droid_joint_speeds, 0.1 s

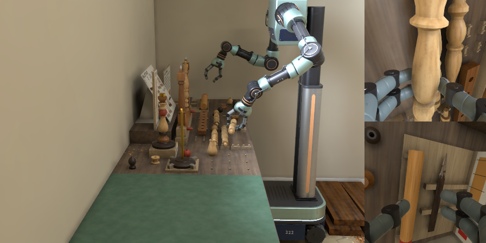R joints -3 11 119 10 -90 -6, 482 -269 209, 43 1 -90, 88 20 42, 38, tips 0 -28 145, 12 27 146, -12 27 146. L joints -32 53 95 75 -37 157, 364 428 79, 42 -28 -86, 87 -13 47, 25, tips 0 22 145, 12 -21 147, -12 -20 146. Torso joints 822. Base. Camera 474 2559 681, 7 -96 -26, -100 -7 -1

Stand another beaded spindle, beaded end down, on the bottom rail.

[0.00, 0.00, 0.00, 0.00, 0.00, 0.00, 0.69, 0.000, 0.000, 0.000, 0.000, 0.000, 0.000, 0.000, 0.000, 0.000, -0.12, 0.12, 0.51, -0.67, 0.17, 0.24, 0.92, 0.000, 0.000, 0.000, 0.000, 0.000, 0.000, 0.000, 0.000, 0.000, 0.000, 0.000, 0.000, 0.00]
